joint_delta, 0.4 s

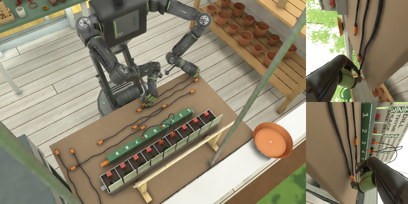R joints 75 -2 -121 92 40 -115 84, 415 -75 830, 5 -79 -61, 100 5 1, 15, tips 15 26 125, 15 68 125, 7 43 74, -10 40 66, -21 40 59. L joints 80 42 -133 117 19 -103 84, 396 345 823, -3 79 -62, -100 -5 -1, 2, tips 15 -36 124, 16 -60 125, 7 -45 63, -11 -43 56, -22 -42 51. Torso joints 442. Base. Camera 1141 -536 2206, -43 31 -85, 55 83 3

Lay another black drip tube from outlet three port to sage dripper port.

R456508516477444498474499t500500500i500501500m500500500r500500500l500500500 L501500500500500500500498t501491497i501509497m500500500r500500500l501500500 B500500500
